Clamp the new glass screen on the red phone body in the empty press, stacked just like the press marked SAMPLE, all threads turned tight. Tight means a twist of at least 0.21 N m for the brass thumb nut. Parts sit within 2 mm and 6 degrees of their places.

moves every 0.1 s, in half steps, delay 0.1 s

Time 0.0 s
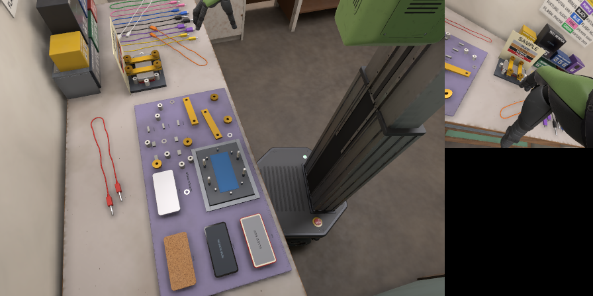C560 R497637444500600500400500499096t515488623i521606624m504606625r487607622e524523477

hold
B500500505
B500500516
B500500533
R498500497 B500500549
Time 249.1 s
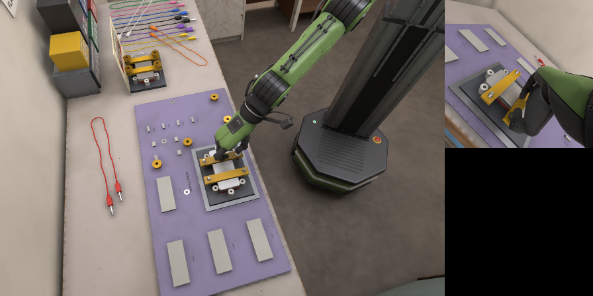C560 R509667341499600499413499450011t518529606i518565608m507543574r490540566e578601407

R504490502500502500500
R514488510501504502500
R522486514501504502500
R520492511500504500500
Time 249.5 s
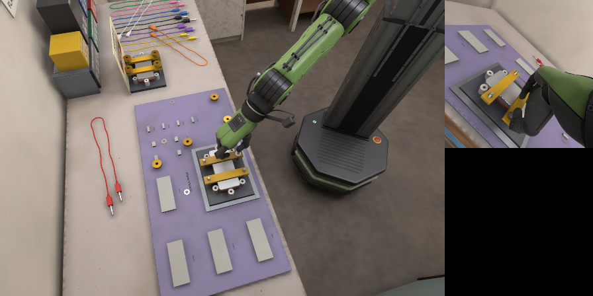C560 R511665342499600500413499451011t518529606i518565608m507543574r490540566e579604409

hold
hold
hold
hold
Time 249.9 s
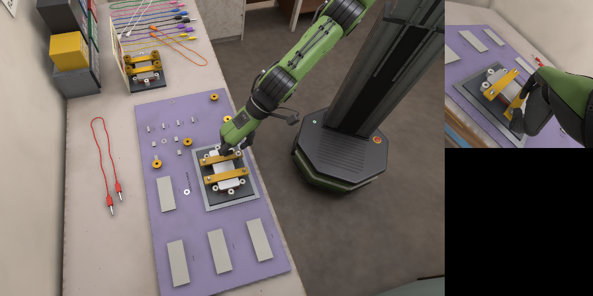C560 R512664342499600499412499453011t518529606i518565608m507543574r490540566e580608413

hold
R508498497500498500500
R519498492501494502500
R533500487501490502500
R548500482501488502500
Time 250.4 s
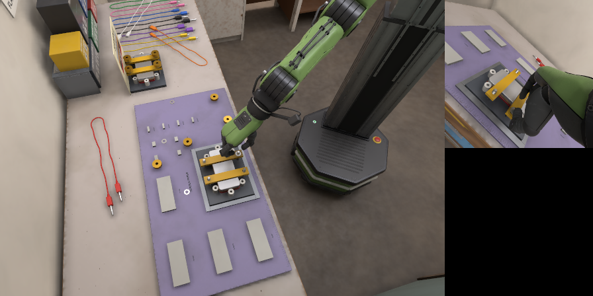C560 R514664342499600500413499451011t518529606i518565608m507543574r490540566e581609413

R567500474503482501500
R583498465504474502500
R594498460504470502500
R598500459504468502500
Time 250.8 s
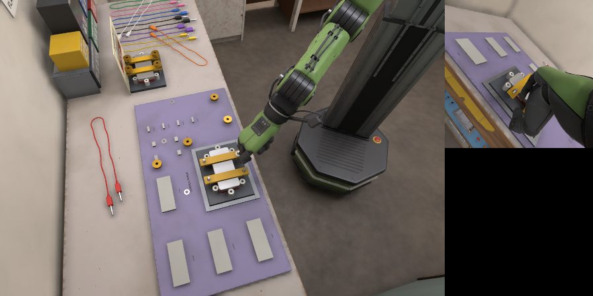C560 R526664337497600501420498440011t518529606i518565608m507543574r490540566e586615414

R600500458503468501500
R600502458501466502500
R601506460501466502500
R601508460501466502500
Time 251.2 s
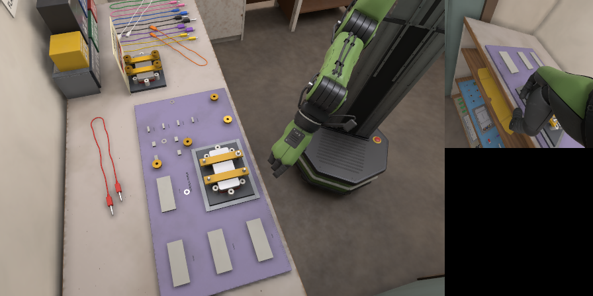C560 R546664329495600502436499423011t518529606i518565608m507543574r490540566e596621413

R600508458502466503500
R598508459502464503500
R601510460502464503500
R601510460501466502500
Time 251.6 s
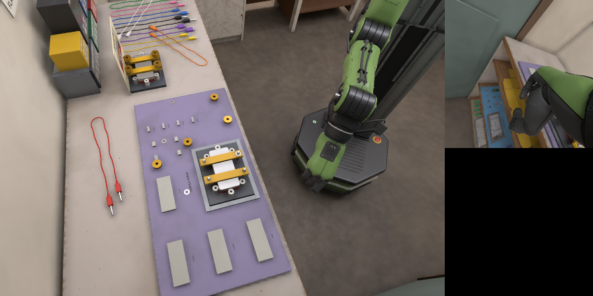C560 R566665321492600502457499410011t518529606i518565608m507543574r490540566e606624410

R599512461501466502500
R599514461501466502500
R599516461499466503500
R597516461499468503500
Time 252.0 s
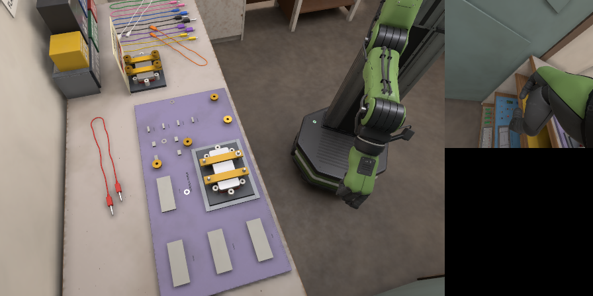C560 R587668313490600501481499402011t518529606i518565608m507543574r490540566e617625405

R588516466499470503500
R575512471499476503500
R546508483500486500500
R520502494500494500500
